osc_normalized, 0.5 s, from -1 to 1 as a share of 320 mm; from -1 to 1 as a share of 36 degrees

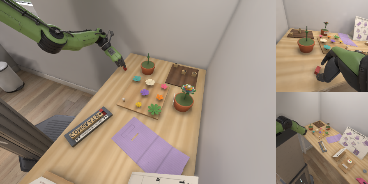R 340 -615 44, 23 -27 -93, -75 -66 1, 20, tips 15 23 124, 15 71 125, 6 43 74, -10 40 66. Base. Camera -368 -805 565, 67 8 -74, 11 -99 -1

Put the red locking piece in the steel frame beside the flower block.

[0.000, -0.015, -0.010, -0.001, -0.012, -0.053, 0.59, 0.000, 0.000, 0.000, 0.000, 0.000, 0.000, 0.000, 0.000, 0.000, 0.000, 0.000, 0.000, 0.000, 0.000, 0.000]
